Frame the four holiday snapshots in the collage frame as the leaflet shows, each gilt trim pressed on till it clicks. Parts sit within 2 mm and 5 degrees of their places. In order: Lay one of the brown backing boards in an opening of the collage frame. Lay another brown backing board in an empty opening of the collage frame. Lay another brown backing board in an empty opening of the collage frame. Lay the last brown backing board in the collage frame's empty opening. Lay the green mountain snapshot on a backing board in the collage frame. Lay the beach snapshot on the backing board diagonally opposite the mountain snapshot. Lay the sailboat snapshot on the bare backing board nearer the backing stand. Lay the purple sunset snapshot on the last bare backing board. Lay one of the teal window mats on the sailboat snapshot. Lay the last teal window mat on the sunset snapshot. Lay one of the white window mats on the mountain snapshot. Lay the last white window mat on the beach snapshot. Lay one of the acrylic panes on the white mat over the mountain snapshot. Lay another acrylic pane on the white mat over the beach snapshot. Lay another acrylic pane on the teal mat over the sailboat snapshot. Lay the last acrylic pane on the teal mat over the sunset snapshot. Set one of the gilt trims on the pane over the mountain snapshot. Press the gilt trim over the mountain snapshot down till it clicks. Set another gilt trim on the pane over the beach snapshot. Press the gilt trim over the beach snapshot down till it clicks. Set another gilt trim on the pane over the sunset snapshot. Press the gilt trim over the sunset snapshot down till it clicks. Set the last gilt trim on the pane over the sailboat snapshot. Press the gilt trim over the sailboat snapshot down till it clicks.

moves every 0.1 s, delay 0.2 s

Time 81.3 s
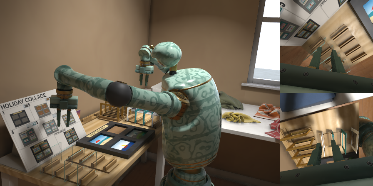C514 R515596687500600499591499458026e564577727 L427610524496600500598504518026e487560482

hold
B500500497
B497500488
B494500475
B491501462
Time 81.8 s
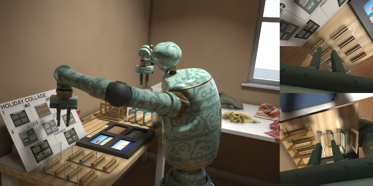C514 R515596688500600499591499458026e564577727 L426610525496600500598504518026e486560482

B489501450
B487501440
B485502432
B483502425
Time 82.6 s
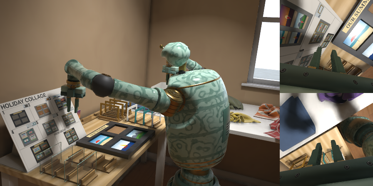C514 R564596701500600499571499430026e618577723 L426610577496600501599504484026e469560513

B485501435
B487501443
B490501454
B493501467
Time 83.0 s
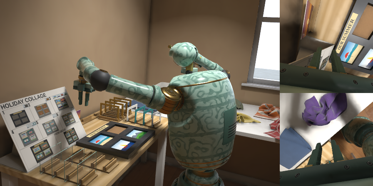C514 R594596700500600499556499417026e653577710 L434610607497600501593504465026e463560537

B495500481
hold
hold
hold
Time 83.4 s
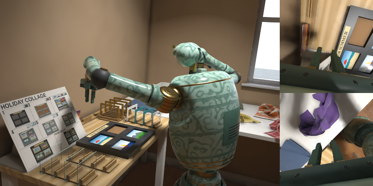C514 R606596698500600499549500413026e669577701 L439610619497600502590504457026e462560549

hold
hold
L487502503
L471507506
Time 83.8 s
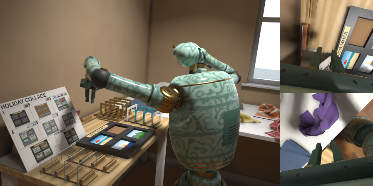C514 R606596698500600499549499413026e669577701 L439610619497600502590504457026e462560549

L458515509
L454520509
L458520508500500501500
L467516507
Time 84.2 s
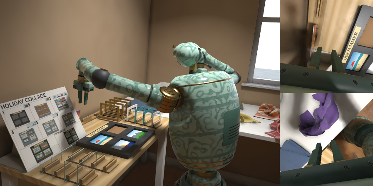C514 R606596698500600499549500413026e669577701 L426614621497600502590503457026e462562555

L481509504
L493503501500500501500
L499499500
hold
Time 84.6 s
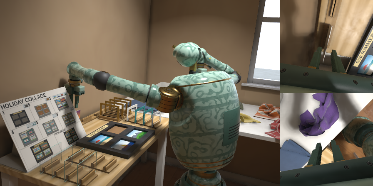C514 R606596698500600499549500413026e669577701 L415620624497600502590503457026e462567567

L500501500
L501508499
L502516499501499500500
L501521499
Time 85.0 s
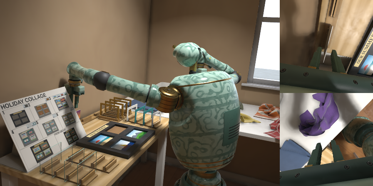C514 R606596698500600499549499413026e669577701 L414620624497600502590504457026e462567567

L500522500
L500520501
L500516500
L501510500
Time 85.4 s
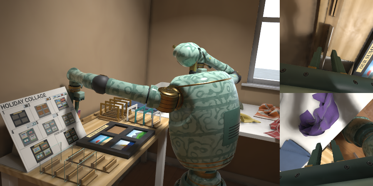C514 R606596698500600499549499413026e669577701 L415629624497600502591504458026e461571566

hold
hold
L500499499500499501474
hold
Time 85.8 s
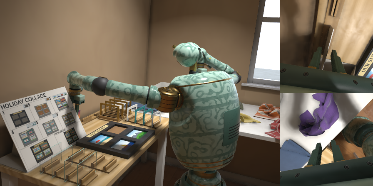C514 R606596698500600499549499413026e669577701 L415633624497600503591504458026e461573566

L500499499500500500500
hold
L500497500
L501486499
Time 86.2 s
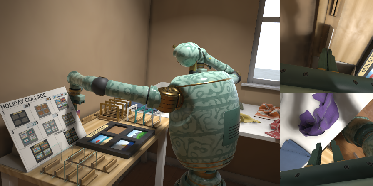C514 R606596698500600499549499413026e669577701 L415632624496600503591505458001e461573565

L502473499
L505465498
L511466498499500498500
L527481496497500495500
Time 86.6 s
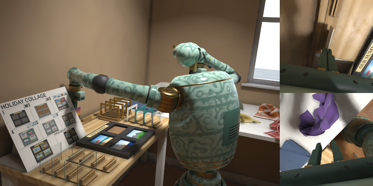C514 R606596698500600499549499413026e669577701 L415625624496600503591505458001e461570565

L545498495495500492500
L554508493493500490500
L555508493493500490500
L556508493493500490500
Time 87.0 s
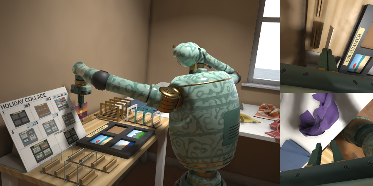C514 R606596698500600499549499413026e669577701 L428619622504600498591496458001e461565561

L556509493493500489500
L556509493493500489500
L556509494494500489500
L556508494494500489500
